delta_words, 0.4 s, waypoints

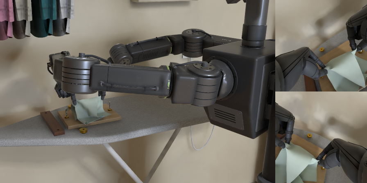R -143 445 1240, -20 96 -18, -38 9 92, 0, tips 6 33 103, 15 35 103, 5 38 53, -8 36 47, -18 35 42. L -241 447 1194, 26 97 3, 44 -9 -90, 0, tips 13 -26 104, 15 -37 104, 5 -37 53, -9 -36 47, -18 -35 42. Base. Camera 1405, 0 32 95, 100 0 0

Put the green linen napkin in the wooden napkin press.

R left 18 down 39 away 43 tipnear 5 tipright 2t508517494i503487492m500500500r500499500l500500500 L left 19 down 37 away 41 tipnear 5 tipright 2t501480493i504516492m500500500r500501500l501501501 B500500500
